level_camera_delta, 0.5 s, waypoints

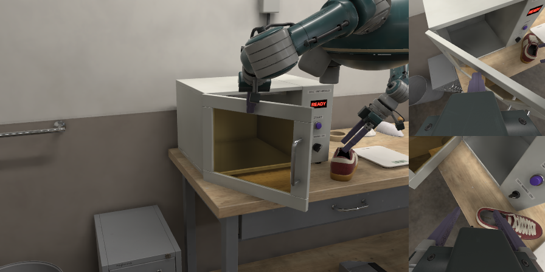R 461 383 1230, -58 79 19, 29 -2 96, 79. L 128 230 1094, 0 74 67, 100 0 -1, 0. Camera 1400, 0 27 96, 100 1 0

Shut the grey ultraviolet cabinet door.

R498484495503500506501 L547499594520500500500
